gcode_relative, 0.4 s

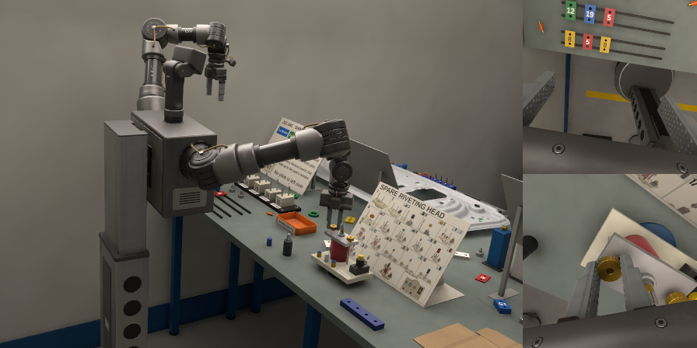R 538 -293 146, 0 0 -100, 75 -67 0, 23. L 389 419 462, 0 0 -100, 0 -100 0, 110. Base. Camera -649 -1840 961, 47 82 -32, 88 -47 7

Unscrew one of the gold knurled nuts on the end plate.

T1 G91 G1 X0.0 Y-0.3 Z1.3 A0.0 B0.0 C48.5 S18.0
